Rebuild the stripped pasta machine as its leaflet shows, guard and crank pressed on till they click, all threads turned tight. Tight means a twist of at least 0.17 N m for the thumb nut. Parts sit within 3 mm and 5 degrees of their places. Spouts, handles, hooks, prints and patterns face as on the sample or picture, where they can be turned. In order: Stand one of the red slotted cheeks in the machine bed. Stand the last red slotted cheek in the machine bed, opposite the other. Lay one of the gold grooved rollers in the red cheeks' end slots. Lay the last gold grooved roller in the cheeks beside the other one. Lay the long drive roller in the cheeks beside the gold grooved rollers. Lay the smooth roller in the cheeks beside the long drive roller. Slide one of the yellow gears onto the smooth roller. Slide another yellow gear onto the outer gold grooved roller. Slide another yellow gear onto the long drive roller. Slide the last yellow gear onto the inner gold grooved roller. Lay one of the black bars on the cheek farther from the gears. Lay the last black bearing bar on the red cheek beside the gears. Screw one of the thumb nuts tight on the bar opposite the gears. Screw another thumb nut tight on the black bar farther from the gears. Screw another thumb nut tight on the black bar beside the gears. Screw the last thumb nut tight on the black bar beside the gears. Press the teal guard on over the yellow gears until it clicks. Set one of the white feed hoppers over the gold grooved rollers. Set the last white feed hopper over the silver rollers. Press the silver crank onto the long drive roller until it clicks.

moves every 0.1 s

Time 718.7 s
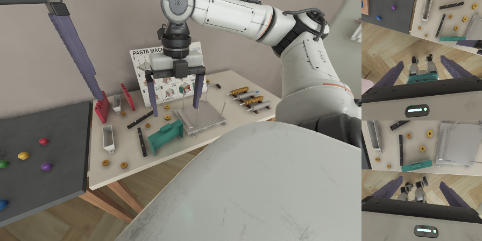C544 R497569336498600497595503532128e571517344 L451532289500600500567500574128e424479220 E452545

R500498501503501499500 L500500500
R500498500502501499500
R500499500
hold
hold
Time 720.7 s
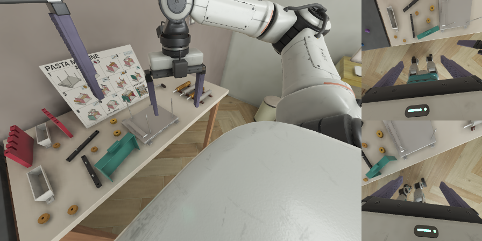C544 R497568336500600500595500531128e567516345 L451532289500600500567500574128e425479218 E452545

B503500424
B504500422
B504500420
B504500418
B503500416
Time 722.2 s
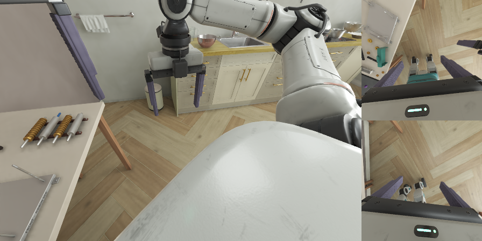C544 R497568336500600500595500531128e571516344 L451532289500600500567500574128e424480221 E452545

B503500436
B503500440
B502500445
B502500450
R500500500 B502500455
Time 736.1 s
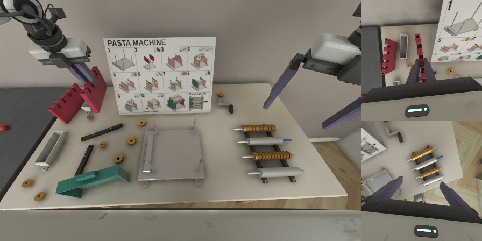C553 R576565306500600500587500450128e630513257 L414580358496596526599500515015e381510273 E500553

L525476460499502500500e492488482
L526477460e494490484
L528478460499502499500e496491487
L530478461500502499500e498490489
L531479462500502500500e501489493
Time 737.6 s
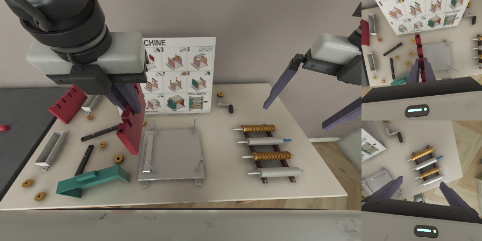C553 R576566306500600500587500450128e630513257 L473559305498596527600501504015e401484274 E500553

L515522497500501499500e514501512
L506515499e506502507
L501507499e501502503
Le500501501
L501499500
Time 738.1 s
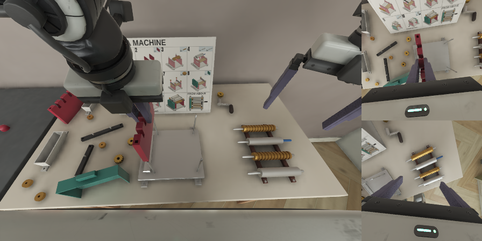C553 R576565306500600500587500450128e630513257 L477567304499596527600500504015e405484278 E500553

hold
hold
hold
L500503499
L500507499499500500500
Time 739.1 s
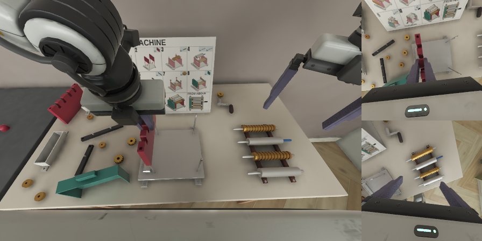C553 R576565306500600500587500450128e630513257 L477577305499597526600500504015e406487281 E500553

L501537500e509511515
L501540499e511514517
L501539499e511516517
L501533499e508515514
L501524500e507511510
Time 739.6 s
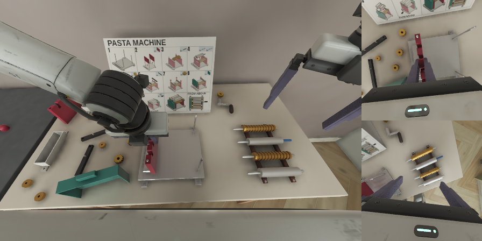C553 R576565306500600500587500450128e631513257 L477596305499597526600500504015e412495290 E500553

L501515500
L501508500
L501503499
hold
L501500500
hold
L501501500501500500514
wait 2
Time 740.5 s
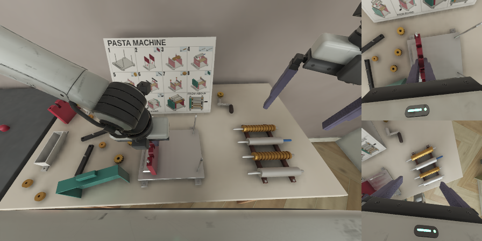C553 R576565306500600500587500450128e631513257 L477601305499597526600500504015e413497292 E500553

hold
hold
L500500500500500500500
hold
hold
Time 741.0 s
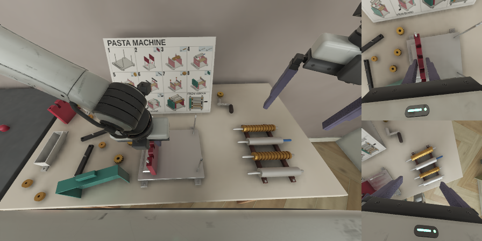C553 R576565306500600500587500450128e630513257 L477601305499597526600500504029e413497292 E500553

hold
L500492500
L499481500500500500516
L497467501500499500500
L492458504500496499500
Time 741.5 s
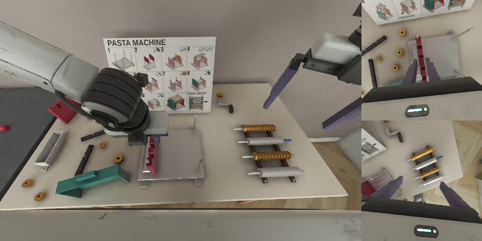C553 R576565306500600500587500450128e630513257 L476593305499597526600500504029e410493289 E500553

L479463511500488496500e469489473
L467475518500480494500
L461487521500474493500
L462495521500470492500
L463498520500470492500
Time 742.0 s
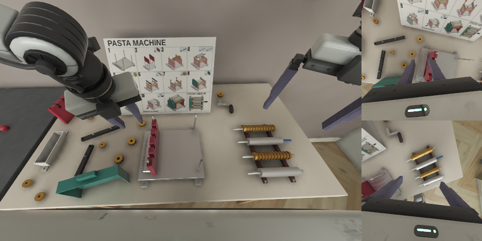C553 R576566306500600500587500450128e631513257 L460581314500597526590488542045e391494275 E500553

L463499520500470492500e475513480
L462500520500470492500
L463500521500470492500e477522484
L463501520500470492500e480523486
L462501520500470492500
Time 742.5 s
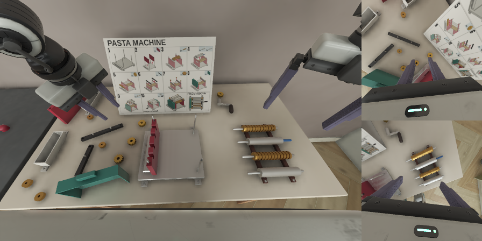C553 R576565306500600500587500450128e630513257 L440581325502597526550477583045e377505265 E500553

L462500520500470492500
L463499520500470492500e489517490
L463500520500470492500e491516492
L463500520499470492500
L463500520499471492500
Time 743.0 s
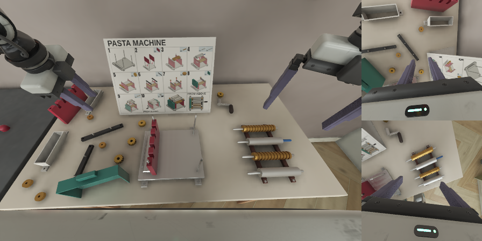C553 R576566306500600500587500450128e631513257 L419581336503597525492475596045e372513259 E500553

L463500520500471493500
L463500520500470493500
L463500520500470492500
L463499520500470492500
L463500520499470492500
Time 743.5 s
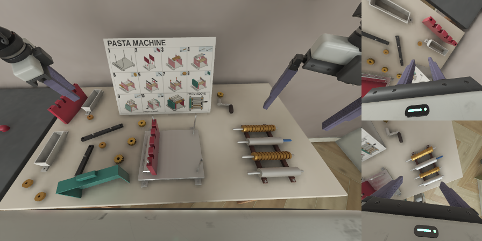C553 R576566306500600500587500450128e630513257 L398581347503597526438482576045e371516259 E500553

L463500521499471492500e505497509
L463500520500471492500
L463502520500470493500
L463507520499471493500
L467514519499477494500
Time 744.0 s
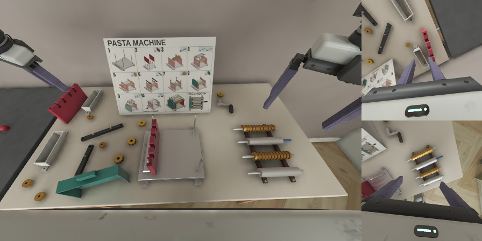C553 R576565306500600500587500450128e630513257 L378582358504597525405496531045e374515266 E500553

L472520515500484496500
L482520509501491498500
L492515504
L498508501500499501500
hold
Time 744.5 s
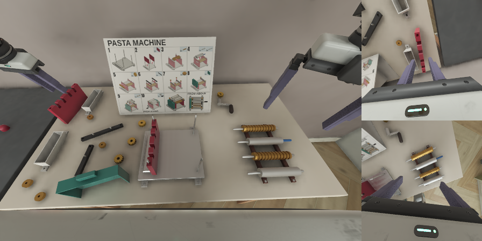C553 R576565306500600500587500450128e630513257 L370591362504597525401500515045e376519270 E500553

hold
hold
L500500500
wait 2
L500506501
L500512501
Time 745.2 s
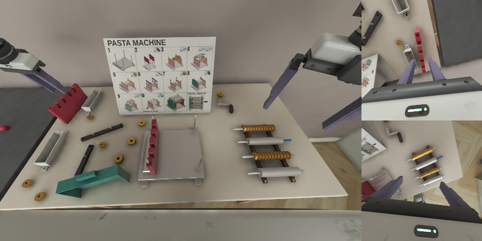C553 R576565306500600500587500450128e630513257 L370592362504597525401500515045e376519271 E500553

L500519500
L500522500500500499500
L500520500
L500516500
L500512500
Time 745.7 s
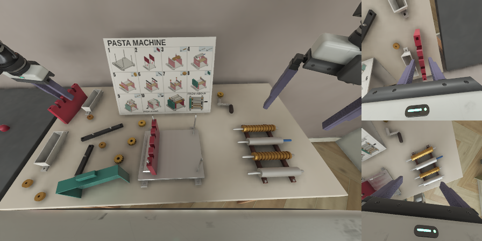C553 R576565306500600500587500450128e630513257 L370602362504597525401501515045e376523272 E500553

L500508500
L500505500
hold
L500500500
L500499500500500500460
L500499500500500500460
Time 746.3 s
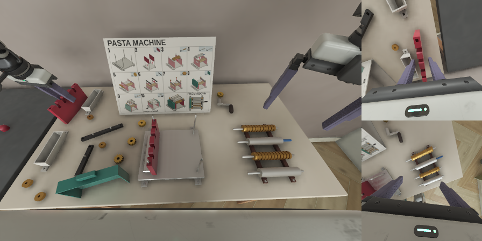C553 R576565306500600500587500450128e630513257 L370604362504597525401501515045e376524272 E500553

L500500500500500500460
L500500500500500500463
hold
hold
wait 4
L500492500e501493499
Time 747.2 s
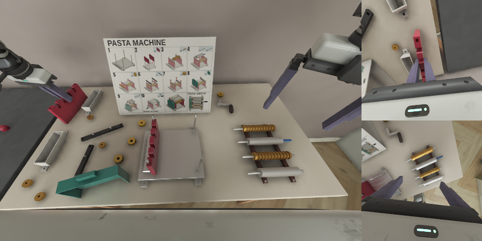C553 R576565306500600500587500450128e630513257 L370604362504597526401500515015e376524272 E500553

L502481499500501500500
L510466497500503501500
L520457493500507502500
L531459488498515504500
L540466484497522505500
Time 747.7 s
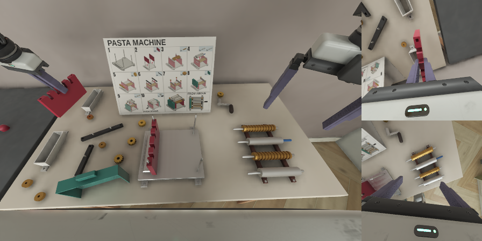C553 R576565306500600500587500450128e630513257 L378588359504597524404497527015e375517268 E500553

L546473482496527506500
L548476481496530506500
L549479480495531505500e506486503
L550480480495532504500e508485505
L550481480495532504500e510486508
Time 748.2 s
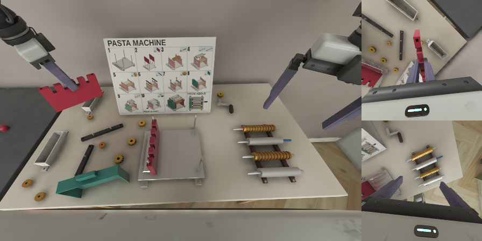C553 R576565306500600500587500450128e630513257 L401576350504599515429492570015e377509268 E500553

L551482480495531504500e512487510
L550483480496531503500e514487512
L550485480495532502500e515489513
L550485480495531501500e518488515
L551486480495531501500e520488516
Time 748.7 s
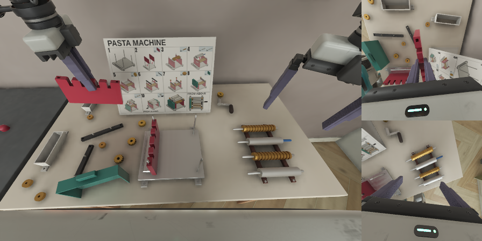C553 R576566306500600500587500450128e630513257 L431567338503600503488498599015e385503275 E500553

L551487479495531500500e522489516
L551488479495531499500e524490517
L551489480496531499500e526491518
L551490480496531499500e529493519
L551491479495531498500e531495519
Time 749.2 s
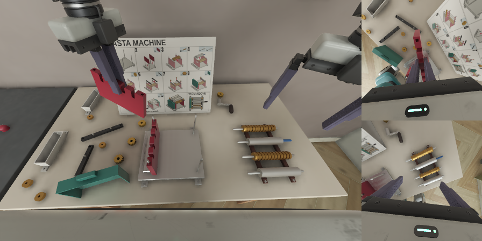C553 R576565306500600500587500450128e630513257 L459561326502600493546506588015e399497284 E500553

L552492479495531497500e533496519
L551493479495531496500e535498518
L551494480495531495500e537500517
L552495479495531495500e539503517
L552497479495530495500e541505516
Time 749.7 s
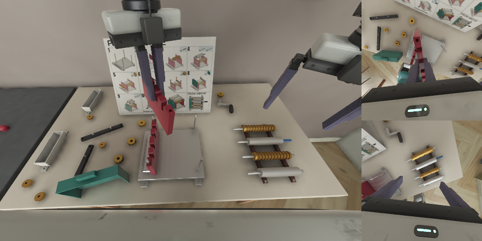C553 R576565306500600500587500450128e630513257 L485558316501598483586508551015e419497295 E500553

L551500479495529494500e542507513
L550504480495526494500e542509510
L544511483497519495500e536510508
L535517487498512496500e528510506
L520517492499506498500e516509504
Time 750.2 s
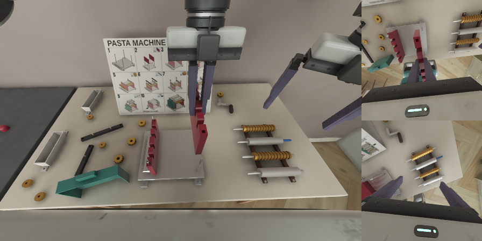C553 R576565306500600500587500450128e630513257 L512562305500597474600501505015e440502300 E500553

L508514497
L502507500
L500502500
hold
hold
hold
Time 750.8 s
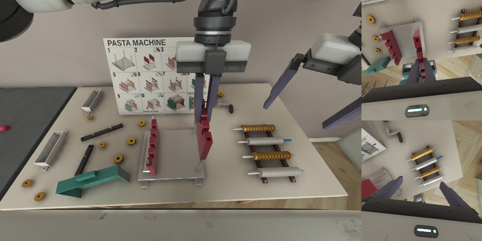C553 R576565306500600500587500450128e630513257 L515567304501597474600500503015e442504301 E500553

L500502500
L500506500
L500509500
L500510500
L500515500
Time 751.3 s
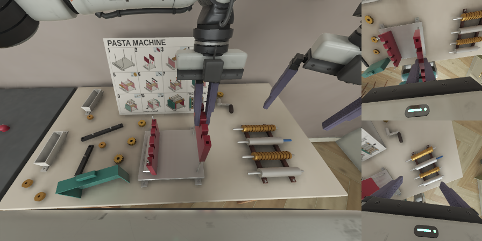C553 R576565306500600500587500450128e630513257 L515571304501597474600500503015e442506302 E500553

L500521500
L500530500
L500537500
L500540500e501518505
L500539500e501517504
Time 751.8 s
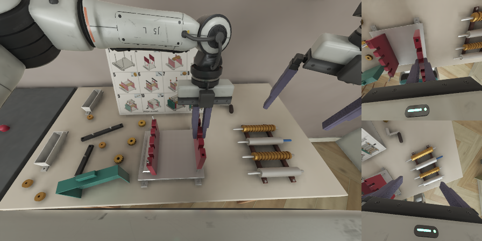C553 R576565306500600500587500450128e630513257 L515591304500596474600500504015e442515304 E500553

L500532500e501514503
L500523500
L500514500
L500509500
L500504500
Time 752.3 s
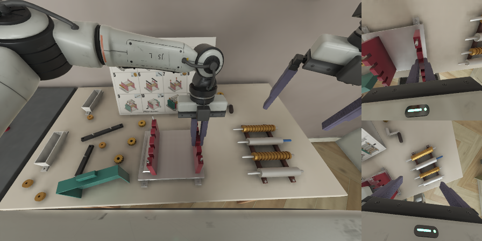C553 R576566306500600500587500450128e630513257 L515601304500597474600500503015e443521305 E500553

hold
L500500500
hold
L500501500500500500514
hold
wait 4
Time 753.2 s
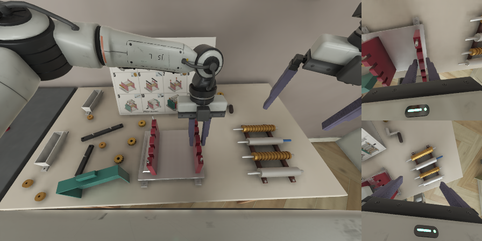C553 R576566306500600500587500450128e630513257 L515601304501597474600500503029e443521306 E500553

hold
hold
R502506504500497500460 L500491500
R503512509500492500460 L500481500
R505516512500483500460 L498467500501498500500
R505517513500475500460 L494457500501494501500
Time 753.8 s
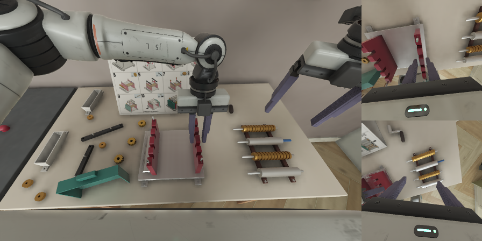C553 R576569309500600500591500458105e630514258 L515596304501597474600500504029e441517305 E500553

R505517513500471500460 L482460501501485504500e482471492
R504516513501470500472 L470470500502476506500
R504516513501470500500 L463482501503471507500
R505516513501470500500 L461490501503470507500
R505516512500470499500e498502505 L460494502503470507500
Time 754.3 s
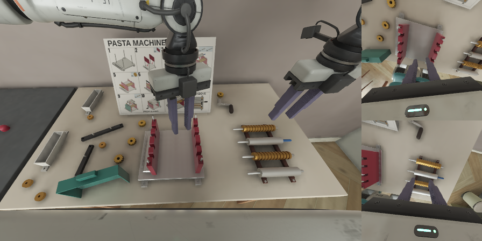C553 R580579317499600500598501518047e630518261 L499579305501598480588508547029e426503299 E500553

R505516512500470499500e498501505 L460495501503470507500
R505516513501470500500e498503505 L460495501503469506500
R505517513501470500500 L460495501503469505500
R505517512500470500500 L460495501503469505500e468488477
R504516512500470500500 L460495502504469505500e470488476
